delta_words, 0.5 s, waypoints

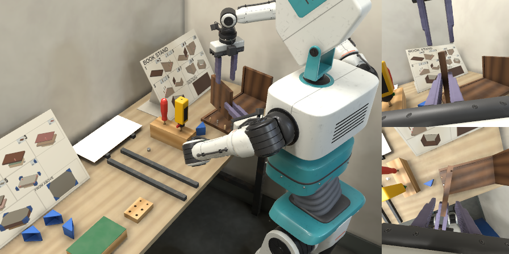R 142 885 1540, 0 100 0, 90 0 44, 55. L 161 987 1498, -44 1 90, 90 0 44, 15. Base. Camera 1947, 0 59 81, 100 0 0

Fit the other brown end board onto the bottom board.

R right 3 down 131 near 8 tipaway 0 L up 1 tipaway 1 close 15 B500500500
